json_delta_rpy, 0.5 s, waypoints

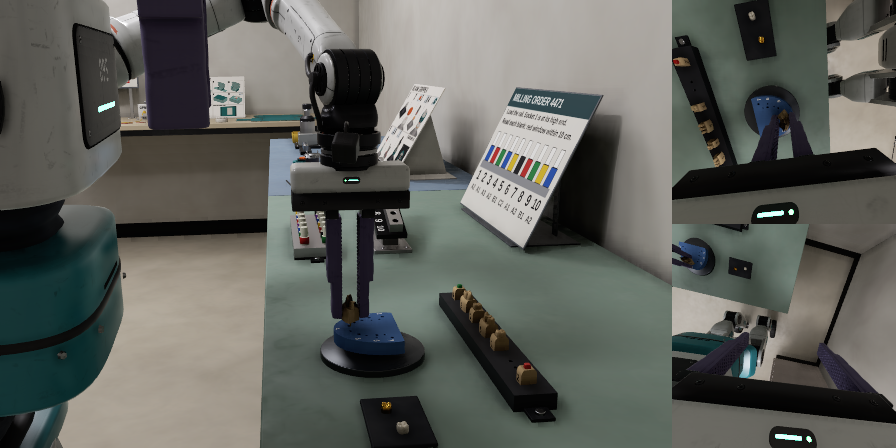R 231 -286 323, 0 0 -100, 0 -100 0, 128. L 387 76 63, -1 0 -100, -100 9 1, 19. Base. Camera 246 -646 336, 17 96 -23, 98 -18 -2

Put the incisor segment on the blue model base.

{"right": {"position": {"x": 0.1, "y": 0.0, "z": -0.1}}, "left": {"position": {"x": -0.7, "y": 0.1, "z": -4.8}, "rotation": {"roll": -0.1, "pitch": -0.5, "yaw": 0.5}, "grip": 0.07}}
